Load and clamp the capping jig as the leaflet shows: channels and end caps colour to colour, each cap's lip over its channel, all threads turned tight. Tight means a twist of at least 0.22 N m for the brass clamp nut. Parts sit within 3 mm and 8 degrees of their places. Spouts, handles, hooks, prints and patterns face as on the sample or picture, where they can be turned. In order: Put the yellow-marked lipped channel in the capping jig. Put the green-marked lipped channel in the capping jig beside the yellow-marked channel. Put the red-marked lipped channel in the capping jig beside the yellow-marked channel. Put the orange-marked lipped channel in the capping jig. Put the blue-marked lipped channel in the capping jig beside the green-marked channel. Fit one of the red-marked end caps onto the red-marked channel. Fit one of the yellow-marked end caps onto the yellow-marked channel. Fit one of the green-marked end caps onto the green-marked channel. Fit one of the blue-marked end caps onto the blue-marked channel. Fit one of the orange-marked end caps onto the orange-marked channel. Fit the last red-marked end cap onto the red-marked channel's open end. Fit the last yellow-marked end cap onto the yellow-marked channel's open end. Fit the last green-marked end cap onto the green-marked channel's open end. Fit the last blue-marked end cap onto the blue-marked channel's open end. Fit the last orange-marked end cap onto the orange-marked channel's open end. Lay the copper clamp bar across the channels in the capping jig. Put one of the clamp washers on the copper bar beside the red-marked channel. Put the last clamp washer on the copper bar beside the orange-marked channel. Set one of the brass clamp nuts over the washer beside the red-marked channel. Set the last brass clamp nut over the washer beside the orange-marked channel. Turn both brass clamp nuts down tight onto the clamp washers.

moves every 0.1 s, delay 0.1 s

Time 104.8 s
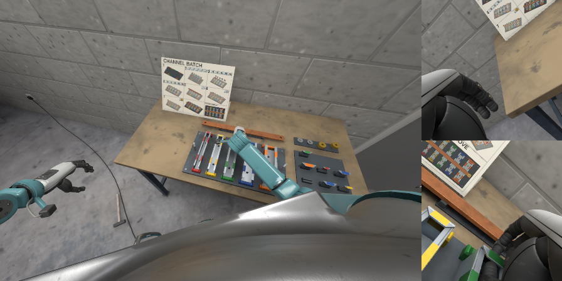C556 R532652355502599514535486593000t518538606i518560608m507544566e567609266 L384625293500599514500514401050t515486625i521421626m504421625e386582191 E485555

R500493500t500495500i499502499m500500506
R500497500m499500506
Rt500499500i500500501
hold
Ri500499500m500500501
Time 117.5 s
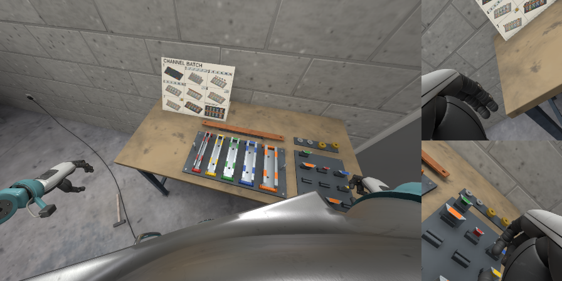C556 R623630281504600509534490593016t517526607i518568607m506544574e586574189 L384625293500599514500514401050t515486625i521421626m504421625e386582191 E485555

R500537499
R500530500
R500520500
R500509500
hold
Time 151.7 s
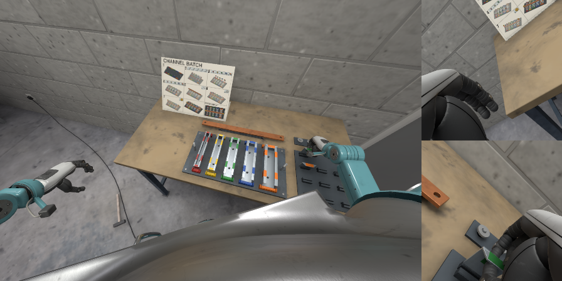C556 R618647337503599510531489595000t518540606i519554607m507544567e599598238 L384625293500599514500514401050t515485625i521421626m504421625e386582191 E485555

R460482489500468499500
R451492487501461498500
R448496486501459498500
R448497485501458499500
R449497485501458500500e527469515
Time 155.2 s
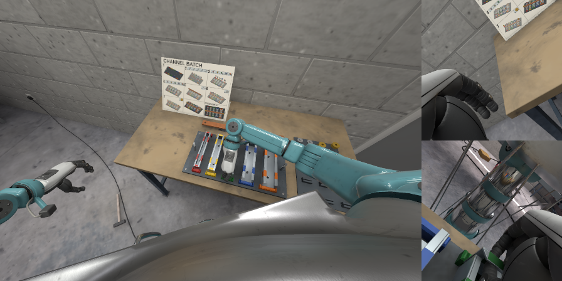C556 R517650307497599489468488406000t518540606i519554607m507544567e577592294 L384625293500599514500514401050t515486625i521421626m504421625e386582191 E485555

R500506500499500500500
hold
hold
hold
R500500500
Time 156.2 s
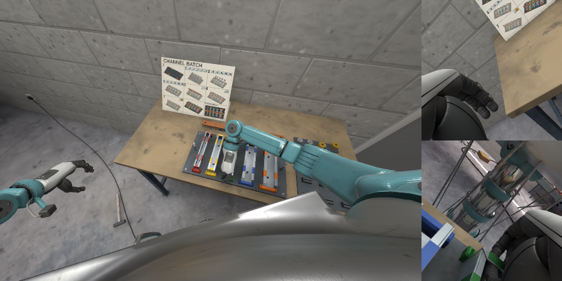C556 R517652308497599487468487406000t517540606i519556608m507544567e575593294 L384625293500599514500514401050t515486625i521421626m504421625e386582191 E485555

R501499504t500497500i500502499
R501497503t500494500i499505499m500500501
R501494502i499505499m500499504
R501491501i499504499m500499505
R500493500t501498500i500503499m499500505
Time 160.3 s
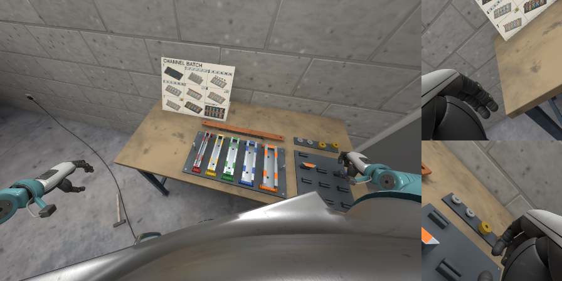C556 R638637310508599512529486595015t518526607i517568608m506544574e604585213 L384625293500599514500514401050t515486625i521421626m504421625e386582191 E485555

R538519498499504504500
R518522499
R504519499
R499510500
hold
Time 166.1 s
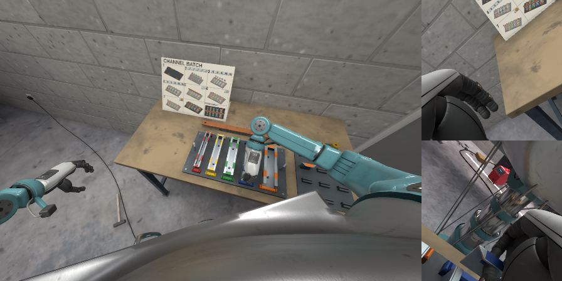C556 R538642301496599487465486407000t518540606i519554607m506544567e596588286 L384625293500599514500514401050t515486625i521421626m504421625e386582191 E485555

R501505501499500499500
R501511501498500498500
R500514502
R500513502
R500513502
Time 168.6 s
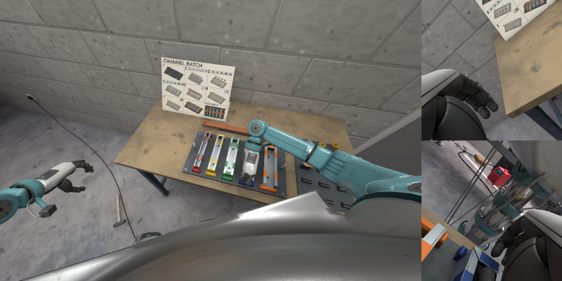C556 R539649304497599484465484408008t518531606i518564607m506543573e592590287 L384625293500599514500514401050t515486625i521421626m504421625e386582191 E485555

hold
R500497500t499494500i499504500
R500492500i499505500
R501486501500502500500
R504479503500506500500
R510478508501515500500
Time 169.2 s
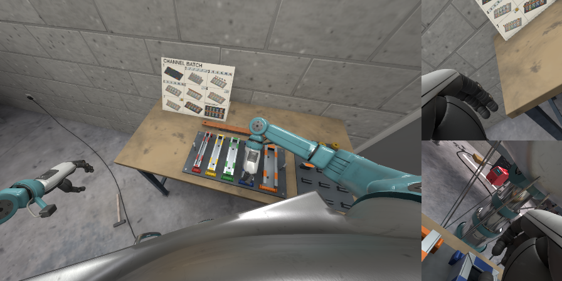C556 R539645304497599484463484409016t517526606i517568607m506544574e593589287 L384625293500599514500514401050t515486625i521421626m504421625e386582191 E485555

R517484515502526500500
R522490519502534499500
R525492520502538499500
R526493520502539499500
R526494518502539498500
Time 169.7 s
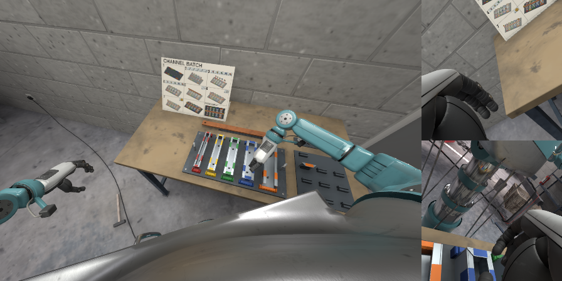C556 R549638313492599491421488440016t517525606i517568608m506544574e607583280 L384625293500599514500514401050t515486625i521421626m504421625e386582191 E485555

R527496516502539498500
R529498513501539498500
R531499510501539499500
R532500507501539499500
R533501505501538499500
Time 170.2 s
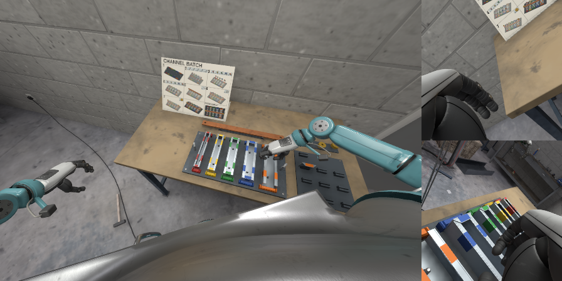C556 R564636320491600499401491506016t517525606i517568608m506544574e623569265 L384625293500599514500514401050t515486625i521421626m504421625e386582191 E485555

R533502503501537500500
R533503501501537500500
R535504499500538500500e503498460
R536504498500539500500e495513452
R538505497501540500500e484530445
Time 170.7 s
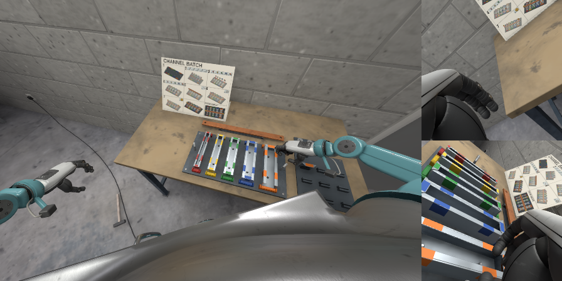C556 R581637322493600505427491567016t517525606i517568608m506544574e629559248 L384625293500599514500514401050t515486625i521421626m504421625e386582191 E485555

R538505497501540499500e475538446
R538506496500540499500e467542453
R537505497500539500500e460544462
R536506497501539500500e455545472
R535507497500538499500
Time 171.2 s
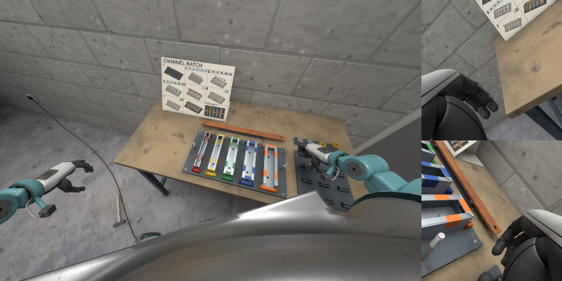C556 R601639320498600510488490599016t517525606i517568608m506544574e616577223 L384625293500599514500514401050t515486625i521421626m504421625e386582191 E485555

R531508497500535499500
R523511498500527500500
R512516500500515500500
R504516501500506499500
R500510500
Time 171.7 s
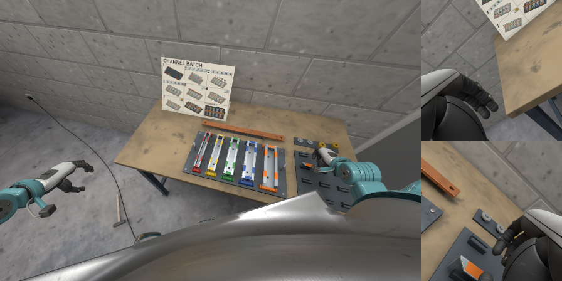C556 R614645319503599510534490594016t517525606i517568608m506544574e598593219 L384625293500599514500514401050t515486625i521421626m504421625e386582191 E485555

hold
hold
R500500501
R500501501t500502500i500498500
R500509500t501505500i501495500
R500518500
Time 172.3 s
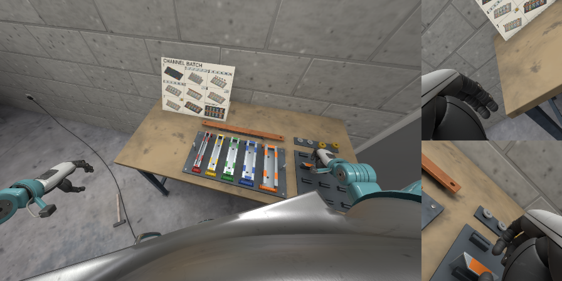C556 R614647319504599510534489593016t517525606i517568607m506544574e596595220 L384625293500599514500514401050t515486625i521421626m504421625e386582191 E485555

R500520500i500495500
R499516500t500502500i500495500
R500509501i500495500
R501503502t500502500i501495500
R501501502t500503500i501495500
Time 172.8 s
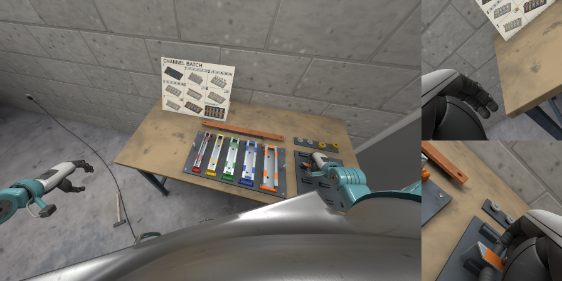C556 R614654320504599510534489593007t518531607i518561608m506543573e594597221 L384625293500599514500514401050t515486625i521421626m504421625e386582191 E485555

R501501503t500504500i501495500
Rt500504500i500495500
R500502502i500501500
Rt500503500
Rt500503500
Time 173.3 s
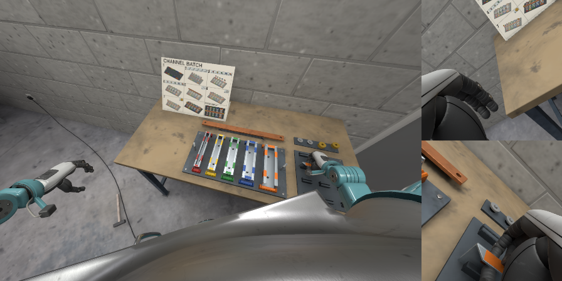C556 R614654321504599510534489593000t518535607i519555608m506543573e595597222 L384625293500599514500514401050t515486625i521421626m504421625e386582191 E485555

R500501500t500503500
Rt500504500
Rt500504500
Rt500499500
Rt500501498i500497499m500500501
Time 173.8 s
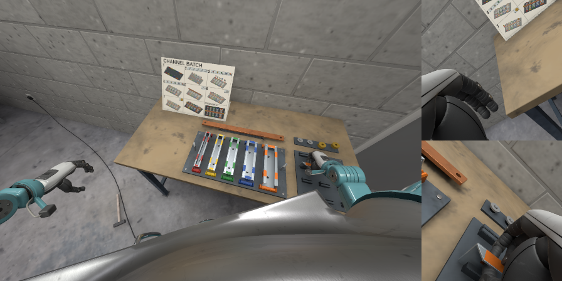C556 R615654321504599510534489593000t518539607i519558608m506543573e595597223 L384625293500599514500514401050t515486625i521421626m504421625e386582191 E485555

Rt500502498m500500497
hold
R500495500i500498499m500500497
R500481500m500500497
R496471497499494501500m500500497
R487470491497483503500t500502499
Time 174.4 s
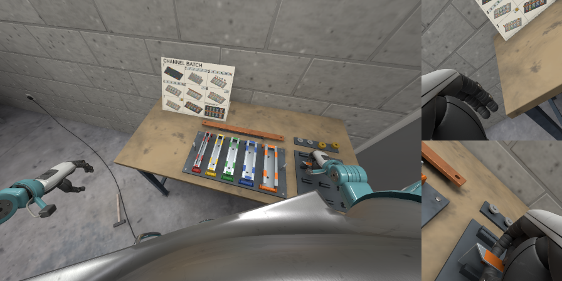C556 R614651321504599510534489593000t518540606i519555607m507544569e595596222 L384625293500599514500514401050t515485625i521421626m504421625e386582191 E485555

R478477485496472504500m500500498
R472486482494464505500
R469492481493460505500e548445510
R469495481493460504500e530465514
R469495482494460503500e515485515
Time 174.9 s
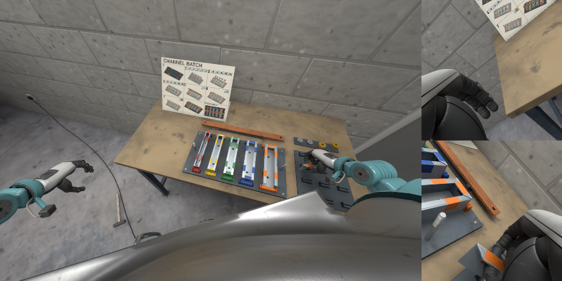C556 R603641313495600501485498599000t517540606i519555607m507544566e617574220 L384625293500599514500514401050t515486625i521421626m504421625e386582191 E485555

R470495484495459502500e512490519
R472496486497458501500
R474497488499458501500
R475498489500459501500
R476498490501459502500
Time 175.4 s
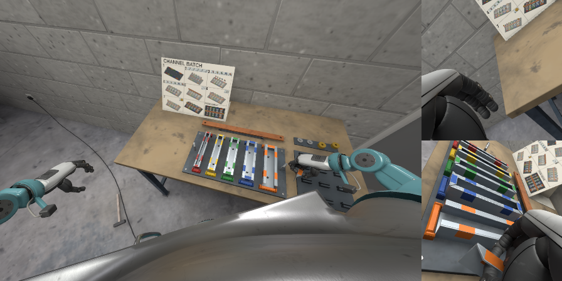C556 R588639305497599490423504564000t517540606i519555607m507544566e624567230 L384625293500599514500514401050t515486625i521421626m504421625e386582191 E485555

R478498490501459502500
R479499492502460503500
R480499493502460504500
R481499494502460505500
R482499494501460505500
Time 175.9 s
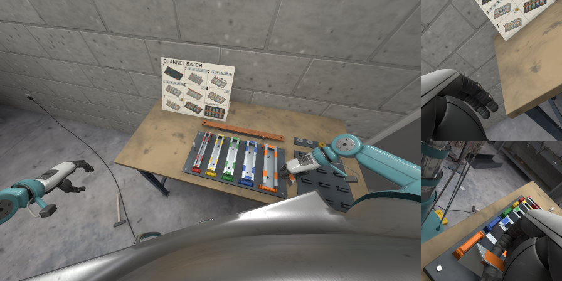C556 R576638300500600492400499495000t517540606i519555607m507544566e627566248 L384625293500599514500514401050t515486625i521421626m504421625e386582191 E485555

R483500495500460506500
R482500495499460506500
R481500496499460506500
R482500497499462505500
R483500497498465505500
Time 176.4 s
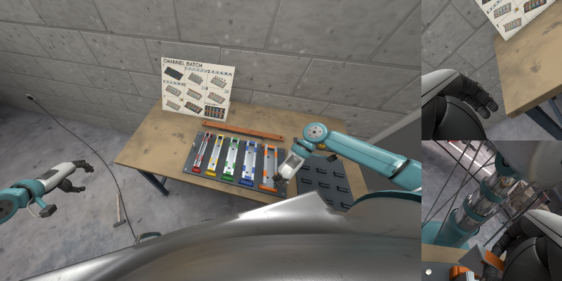C556 R567638297495599491429490430000t517540606i519555607m507544566e621573266 L384625293500599514500514401050t515486625i521421626m504421625e386582191 E485555

R486503497498472503500
R491507498498482502500t501502499
R496509499499491501500
R499506499e498500505
R499503500500499500500e502496505
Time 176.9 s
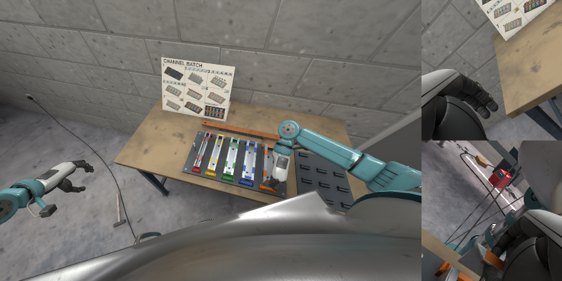C556 R561641295495599485465484407000t518540606i519555607m507544566e611582274 L384625293500599514500514401050t515485625i521421626m504421625e386582191 E485555

hold
Ri500498499
hold
hold
R500506501500501500500t500502499
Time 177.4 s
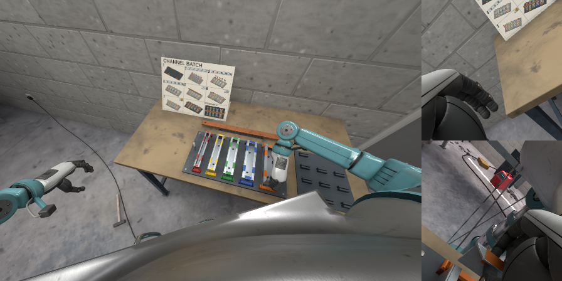C556 R561641295495599485466484407000t518540606i519555607m507544566e611581275 L384625293500599514500514401050t515486625i521421626m504421625e386582191 E485555

R500512501499502500500
R500514501
R501513502
R501513502
R500513500
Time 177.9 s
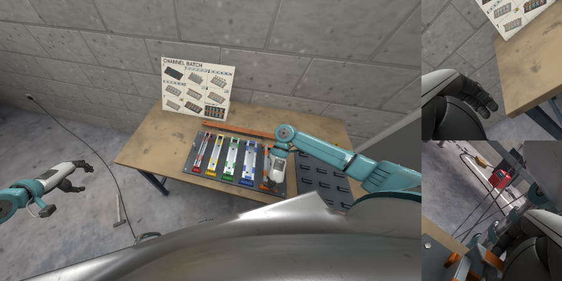C556 R561647296495599484465483408000t518540606i519555607m507544566e609583275 L384625293500599514500514401050t515486625i521421626m504421625e386582191 E485555

R499512500
R500511500499500500500
R500506500
R500502499499500500500
hold
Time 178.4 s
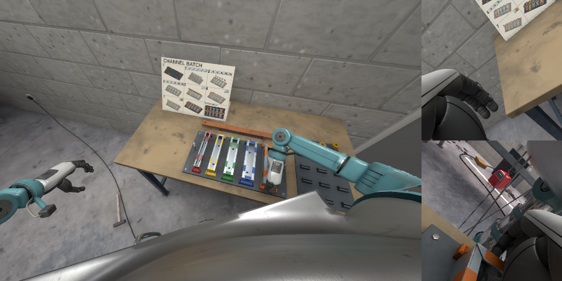C556 R561652296495598483465483408000t518540606i519555607m507544566e607586275 L384625293500599514500514401050t515486625i521421626m504421625e386582191 E485555

hold
hold
R500500501t500501500i500499500
R500499502t500501500i500499500
R501499504t500499500i500501500
R501499505t500498500i500502500
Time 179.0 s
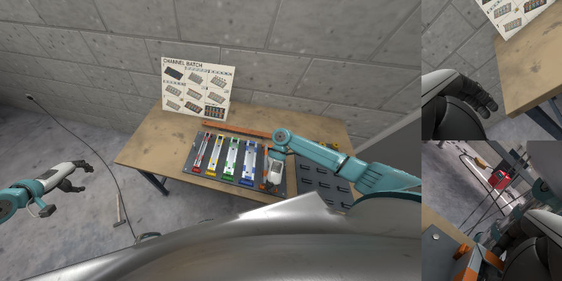C556 R561652296495598483465482408000t518540606i519555608m507544566e607586276 L384625293500599514500514401050t515486625i521421626m504421625e386582191 E485555

R501498505t500497499i500502499
R501497504t500496500i500502499
R501494503t500490501i499506498m500500503
R501491502i499506499m500500505
R500493501t500494501i499505499m500500506
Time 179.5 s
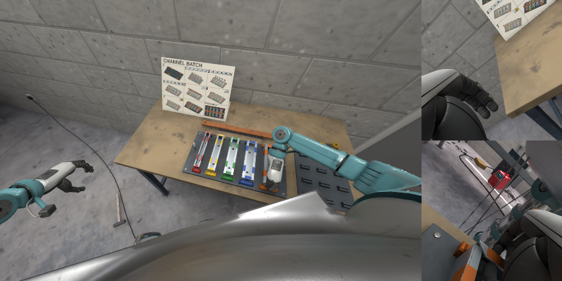C556 R561651298495598483465482408002t517535606i518561608m507544567e607585277 L384625293500599514500514401050t515486625i521421626m504421625e386582191 E485555

R500497500t500498500m500500505
Ri500499500
hold
Ri500498501
R500498500 L503495503t500498500i500502500m500501500
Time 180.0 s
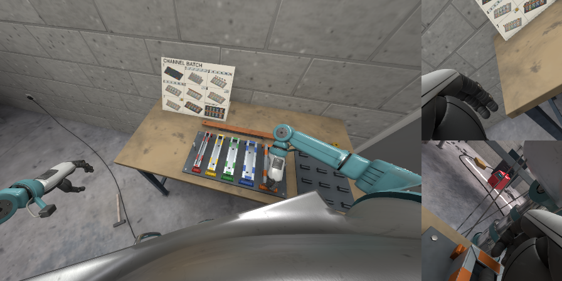C556 R561649298495598483465482408010t517529607i518565607m507543574e607585277 L384625293500599514500514401050t515486625i521421626m504421625e386582191 E485555

R500493500 L507486509t500492499i500505499m500503499
R499486501500502500500m500500501 L514482519499500500500t500497500i500502500m500501500
R497480502500506500500 L522485530499499500500t499500500m500501500
R492478503500514500500 L524490532499499500500t500503500
R487477505501523500500 L520494526
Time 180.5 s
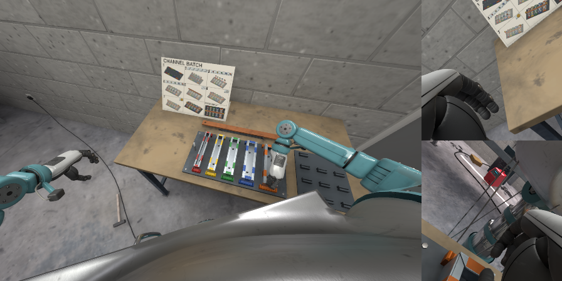C556 R560643298494598484459482410009t517529607i518564608m507543574e609583276 L391619303500599513501513401044t515482624i521423626m504422625e385584199 E485555

R484479506501527500500 L512497515t500501500
R484482506501526500500 L506498506
R486487505500522500500 L501499501500500500500
R490491504500516500500 L500500500
R494495503500510500500
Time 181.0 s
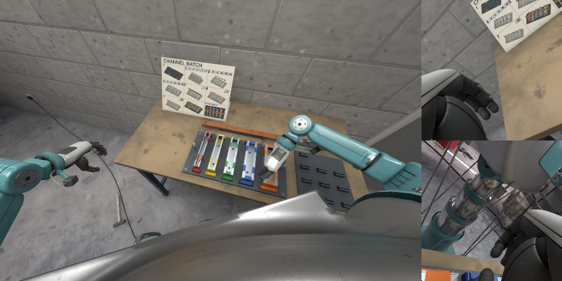C556 R553633302489599489426484435009t517530607i518564608m507543574e615578271 L396617308500599512501512401046t515484624i521423626m504422625e386587208 E485555

hold
R500499500
hold
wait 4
L500501501
hold
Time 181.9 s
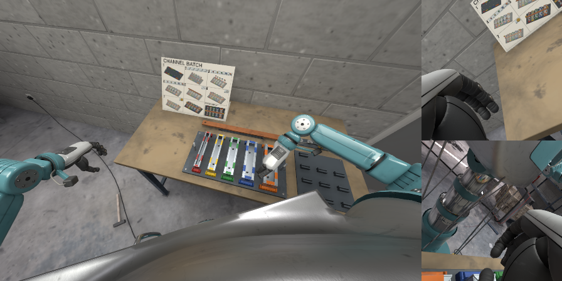C556 R552632302488599489422484440009t517530607i518564608m507543574e616577270 L396618308500599512501512401046t515484624i521423626m504422625e386587208 E485555

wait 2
Rt500500501i500501502
Rt501493509i499509511m499501512
Rt501481517i498524517m498510532
Rt501467516i502534514m498538547
Rt500468509i503528506m498560539
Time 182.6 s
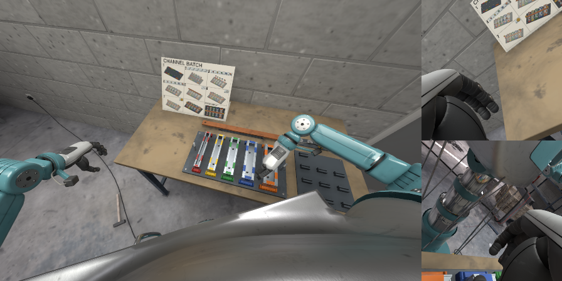C556 R552632302488599489422484440030t519518619i516581623m505546596e616577270 L396618308500599512501512401046t515484624i521423626m504422625e386588208 E485555

Rt498476501i504515500m499554520
Rt497488498i503507498m500527503
Ri502504499m500511499
hold
B501500496
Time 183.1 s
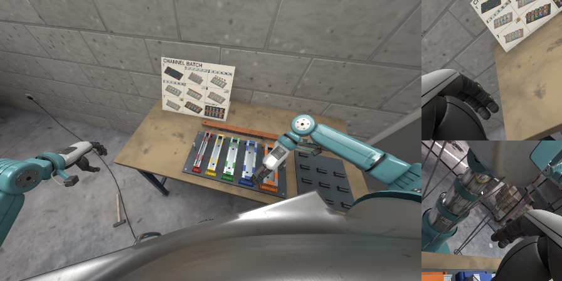C556 R552632302488599489422484440096t516488623i521603625m504604625e616577270 L396618308500599512501512401046t515484624i521423626m504422625e386588208 E485555

B504499483
B508497465
L500500501 B511495450
B513493440
B514493436
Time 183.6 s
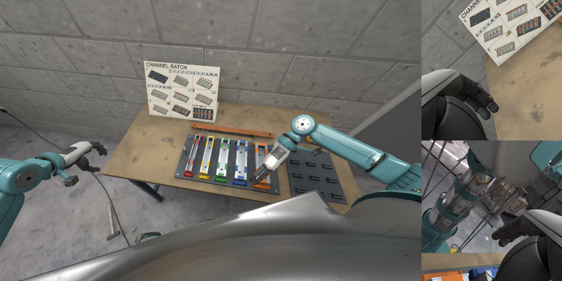C556 R552632302488599490422484440096t516488623i521606624m504606625e615577272 L396618308500599512501512401046t515484624i521423626m504422625e386588205 E485555

B514494439
B512495448
B508496461
B504498478
hold
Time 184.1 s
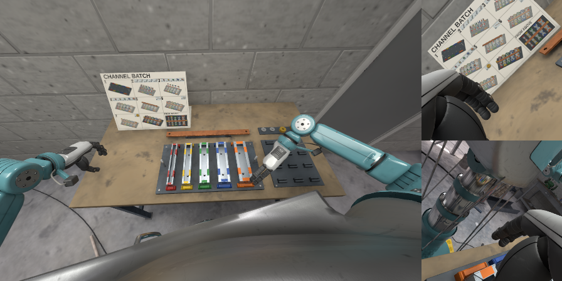C556 R552632302488599489422484440096t516488623i521606624m504606625e616577271 L395618308500599512501512401046t515484624i521423626m504422625e386588207 E485555

R499500499
hold
hold
hold
R500495506500506500500t499505501i500495501m500495500 L509505512
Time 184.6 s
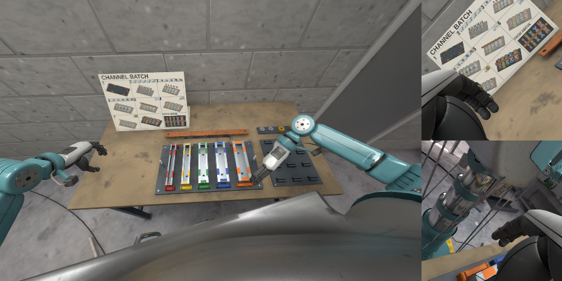C556 R552633302488599489422484440096t516488623i521606624m504606625e616577270 L395618308500599512501512401046t515484624i521423626m504422625e386588208 E485555

R499491513499513499500t499510501i500489501m500489500 L519510525499499500500
R498493523499523499500t500513501i500488501m500488500 L530514539
R498499531498531499500t500513500i500492499m500488500 L536517548498499500500
R498502535498536499500t500512500i500492499m500488500 L540519552498499500500
R498503537498537499500t500512500i500490500m500488500 L541520553499499500500
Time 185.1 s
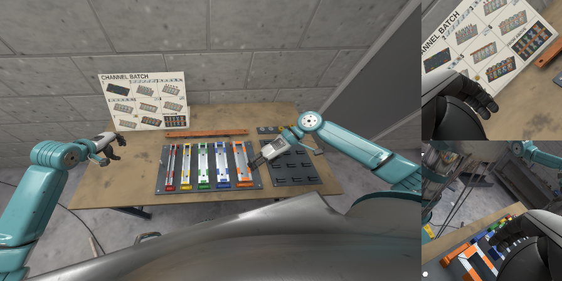C556 R551630313486599492405484472074t515503624i521592626m504592625e618576269 L408624326500600510502510400046t515484624i521423626m504422625e394595225 E485555

R498503537498537499500t500512500i500488500m500488500 L541521552499499500500
R497503538498538499500t500505500i500490500m500495500 L540522552499499500500
R497504538499538499500t500503500i500496500m500495500 L540524552499499500500
R497505540499538499500t500499500m500499500 L540526551499499500500e536485550
R496506541500538499500t500503500i500498500m500497500 L536526548499498500500e534479548
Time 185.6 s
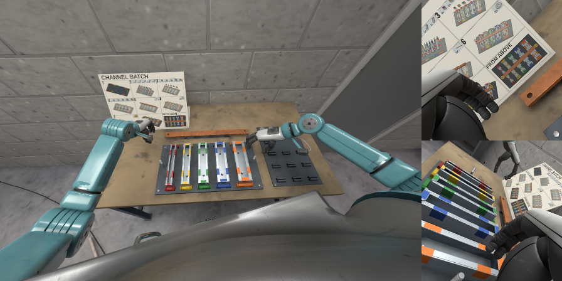C556 R550632333485599498409487538050t515514624i521579625m504579626e617578267 L430636353500600506504506400046t515484624i521423626m504422625e414597252 E485555

R496507543500538498500t500501500 L530525542
R495509545500538497500t500502500 L520524526500499500500
R495509548500538496500t500505499i500496499m500498499e457537511 L509522511
R495511550500539495500t500501500i501500500m500500499e446537517 L501515502
R495513551499538494500m500501500
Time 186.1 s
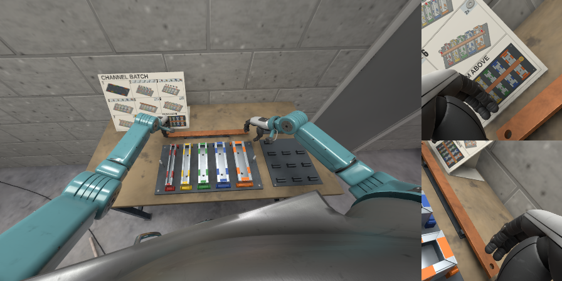C556 R548637356490599505453491588044t515517624i521575625m504577625e605590271 L441648367499600505505505400046t515484624i521423626m504422625e429587270 E485555

R496518545499532494500
R496522535499525495500i500501500 L500501500
R497522519500515497500
R498520506
R500513500
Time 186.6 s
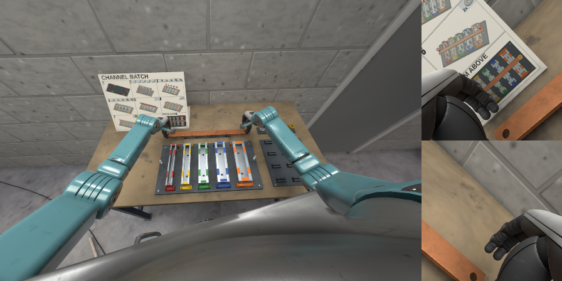C556 R547647374499600505495495600047t515516624i521577625m504578625e580600281 L441648367499600505506505400046t515484624i521423626m504422625e430587271 E485555

hold
hold
hold
R499506500t500503500i500497500m500497500 L500507500t500497500i500503500m500503500
R500513500t500505500i500495500m500495500 L500514500t500495500i500506500m500505500
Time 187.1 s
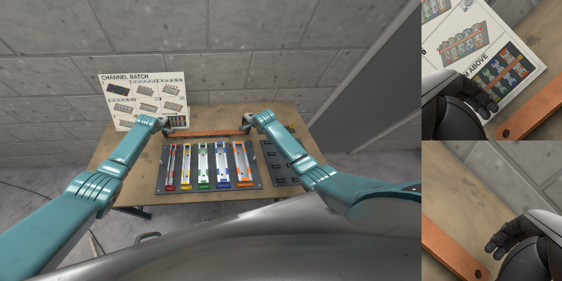C556 R546649374499600505495495600047t515516624i521577625m504578625e579600281 L441649368500600506506506400046t515484624i521423626m504422625e430587271 E485555

R500515500t500505500m500495500 L500516500t500495500
R500512500t500505500i500495500m500495500 L500512500t500495500i500506500m500505500
R500507500t500504500i500495500m500495500 L500507500t500496500i500506500m500505500
Rt500504500i500495500m500495500 Lt500496500i500506500m500505500
Rt500504500i500495500m500495500 Lt500496500i500501500m500505500
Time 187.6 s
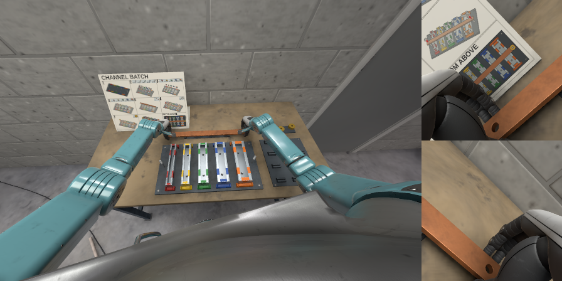C556 R546655374500600505495495600032t515523624i521570625m504570625e578601280 L441655368500600506506506400031t515477625i521431626m505430625e432586272 E485555

Rt500504500i500499500m500495500 Lt500495500m500505500
R500500499t500505499i500497499m500498499 Lt500495499i500506499m500501500
Rt501515496i499491497m500496498 Lt501485496i500513497m500504498
Rt502524492i499484495m500493496 Lt502476492i499519494m500508496
Rt502525492i499484495m501491497 Lt502475491i499519493
Rt502525492i499483495m501490497 Lt502474492i499520494m500509497
hold
Lt502474492i499519494
